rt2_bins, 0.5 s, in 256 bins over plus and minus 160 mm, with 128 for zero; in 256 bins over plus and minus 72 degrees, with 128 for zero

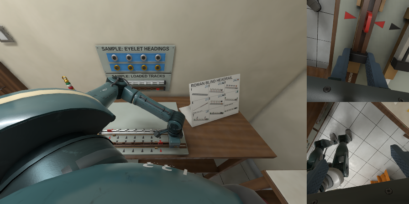R 267 -329 490, 0 0 -100, 0 -100 0, 110. L 358 147 56, 1 0 -100, 76 65 1, 28. Base. Head 40 43. Camera 93 53 613, 56 47 -68, 64 -77 0

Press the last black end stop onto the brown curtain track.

0 128 128 128 128 128 128 0 128 128 135 128 128 128 155 128 128 128 128 128
